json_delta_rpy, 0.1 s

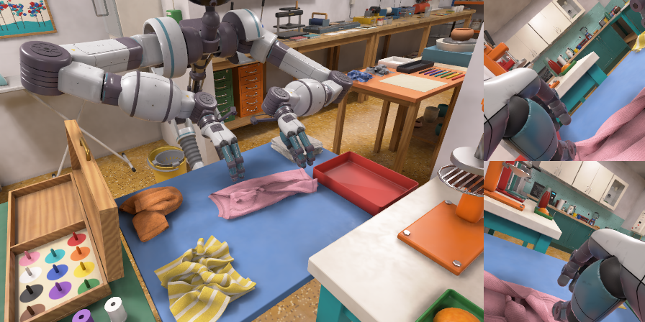R 676 -239 94, 47 0 -88, 85 -27 45, 26, tips 21 35 153, 30 81 155, 6 81 154. L 742 -31 86, 55 0 -83, -79 33 -52, 26, tips 21 -35 153, 30 -81 154, 6 -81 154. Base. Camera 1323 -623 585, -73 46 -51, 55 83 -5

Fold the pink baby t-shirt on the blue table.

{"right": {"rotation": {"roll": 0.0, "pitch": 0.5, "yaw": 0.0}, "grip": 0.23, "thumb": {"thumb_x": -0.2, "thumb_y": -2.3, "thumb_z": 0.1}, "index": {"index_x": 0.0, "index_y": 1.7, "index_z": 0.0}, "middle": {"middle_x": 0.0, "middle_y": 1.6, "middle_z": 0.0}}, "left": {"position": {"x": 1.4, "y": -0.8, "z": 0.2}, "rotation": {"roll": 0.5, "pitch": 0.5, "yaw": -0.5}, "index": {"index_x": 0.0, "index_y": -0.9, "index_z": 0.0}}}
